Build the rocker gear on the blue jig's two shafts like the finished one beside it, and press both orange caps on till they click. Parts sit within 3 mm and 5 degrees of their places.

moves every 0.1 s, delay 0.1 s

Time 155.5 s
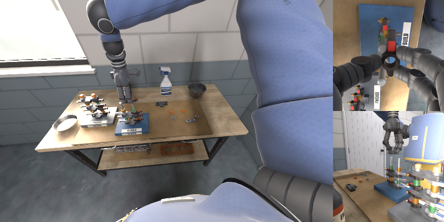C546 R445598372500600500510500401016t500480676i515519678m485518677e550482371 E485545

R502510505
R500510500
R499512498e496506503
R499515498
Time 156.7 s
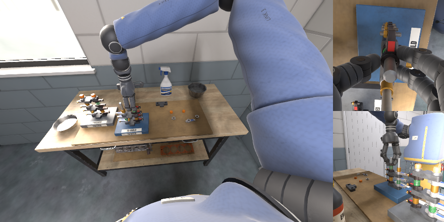C546 R445615374500600500511500401019t500478676i515520678m485519677e549492376 E485545

Rt500497500i500504500m500504500
R499499499
Rt500498500i500503500m500503500
hold
Rt500499500
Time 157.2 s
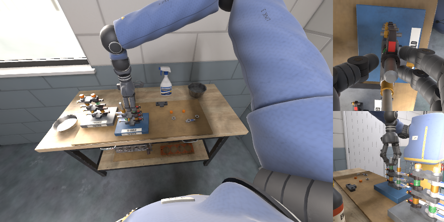C546 R445615374500600500511500401027t500475676i515525678m485524677e549492376 E485545

Rt500499500m500501500
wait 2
R499490498
R499479498
R499464498e503479489
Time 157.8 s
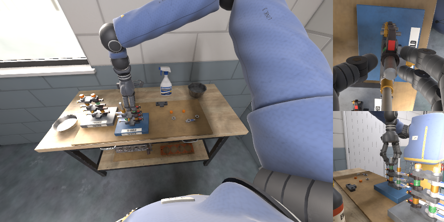C546 R445612374500600500511500401029t500473676i515525678m485525677e549491375 E485545

R503455497m500501500
R521464498500499499500t500502500i500498500m500499500
R541482501500499499500t500499500i500501500m500501500
R552504503500499500500t500502500i500498500m500498500e550504498
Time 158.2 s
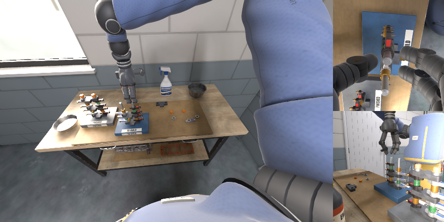C546 R452597374500600500512500401028t500474676i515525678m485525677e556481371 E485545

R555521503500499500500t500499500i500501500m500500501e550513501
R553529502e547520503
R551530502500499499500i500501500e546521502
R551530502500498499500e546521499
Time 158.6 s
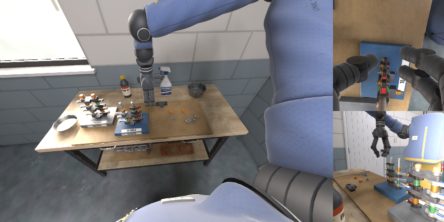C546 R475606376499600500513500401029t500474676i515525678m485525678e577486370 E485545

R552530502e547523497
R552530502e547524495
R552530502500499500500e547523492
R552530502
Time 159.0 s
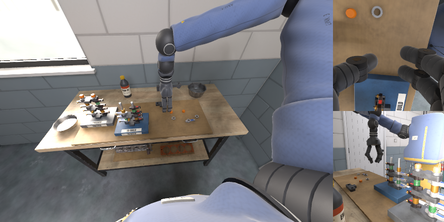C546 R498620377500600500515500401029t500473676i515525678m485525678e597495369 E485545

R552530502500499499500
R552531502500498499500
R549530503e543525484
R543532502501499499500e537523486
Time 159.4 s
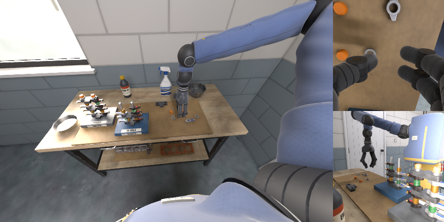C546 R521634379500600499517499402029t500473676i515525678m485525678e618506364 E485545

R535533501e528525490
R522527500e518521495
R511518500e510514498
R504509499e506506499
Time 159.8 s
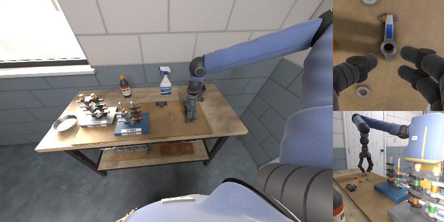C546 R534647380500600500518500402029t500473676i515525678m485525678e629516359 E485545

hold
hold
hold
R499498499500499500500
